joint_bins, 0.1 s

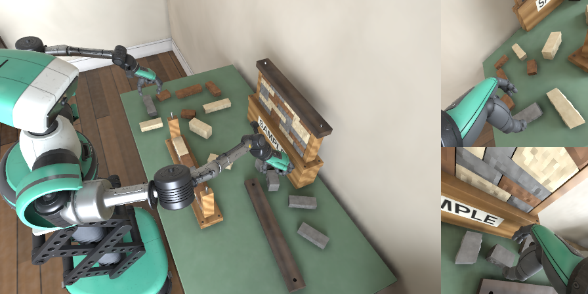R joints 105 21 -120 52 79 -52 64, 728 -212 897, -1 0 -100, 93 -36 0, 64, tips 15 7 124, 24 86 126, 6 87 125, -10 40 66, -22 39 60. L joints 83 104 -81 127 76 -56 28, 401 387 932, -11 0 -99, -99 2 11, 64, tips 15 -7 125, 24 -86 126, 6 -87 125, -10 -40 66, -22 -40 59. Torso joints 238. Base. Camera 277 -719 1837, 25 58 -78, 92 -40 0

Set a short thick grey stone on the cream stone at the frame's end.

128 128 128 127 128 128 128 170 128 128 128 128 128 128 128 128 128 128 128 128 128 128 128 124 130 123 121 129 137 120 170 128 128 128 128 128 128 128 128 128 128 128 128 128 128 128 128 128 128 128
